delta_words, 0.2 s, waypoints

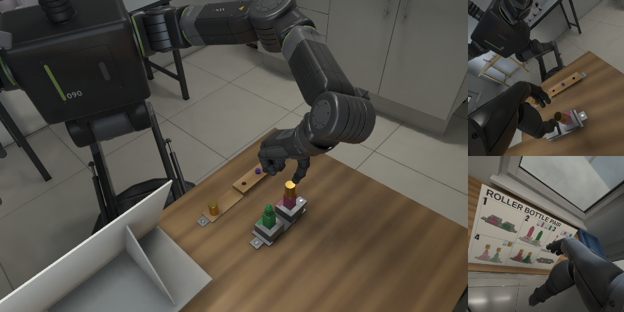R -410 357 370, 0 100 0, 35 0 -94, 96, tips 15 -12 123, 21 106 124, 4 106 125, -13 107 122, -28 104 102. L 59 507 477, -1 100 0, 75 1 -67, 33, tips 16 -23 124, 24 -71 125, 6 -71 125, -10 -41 59, -22 -40 53. Base. Camera 641, -6 69 73, 100 9 0

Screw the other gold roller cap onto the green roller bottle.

R right 0 tipaway 0 L left 17 up 1 away 2 ccw 10 open 2t500501500i500499500m500499500r500500505l500500503 B500500500
